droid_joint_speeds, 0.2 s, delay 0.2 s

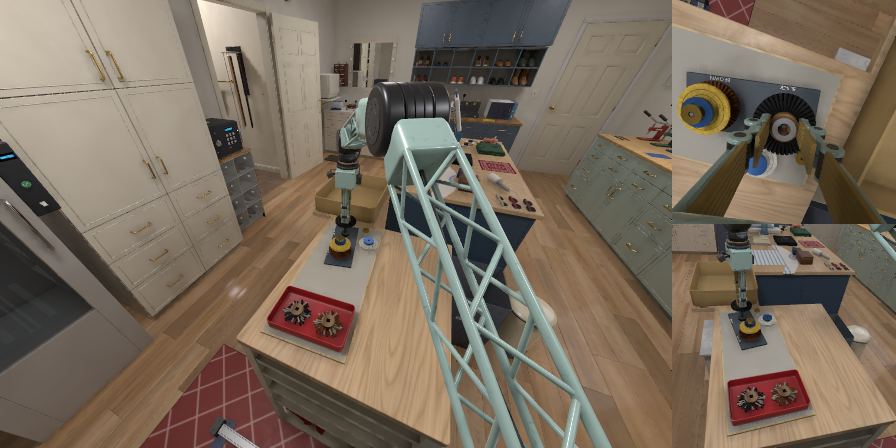R joints -31 56 59 0 65 -69, 888 524 134, 0 0 -100, 98 18 0, 42. Torso joints 154. Camera 61 243 719, 75 30 -59, 37 -93 0

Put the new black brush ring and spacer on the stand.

[0.00, 0.02, 0.02, 0.00, -0.03, 0.00, 0.81, 0.000]
